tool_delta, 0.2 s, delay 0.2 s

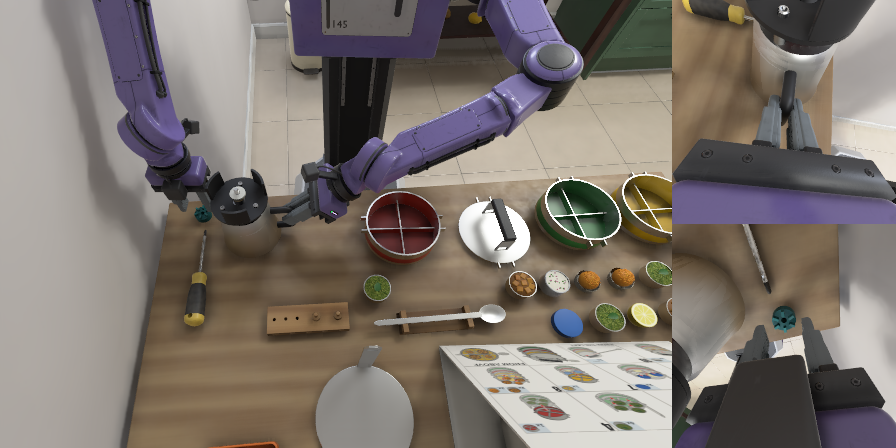R -282 623 405, 0 100 0, -100 0 0, 43. L -85 613 374, -76 64 -8, -10 0 99, 14. Base. Camera 674, 1 87 50, 100 -1 0

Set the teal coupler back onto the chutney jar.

R500500538500500500500 L500500500500500500487 B500500500
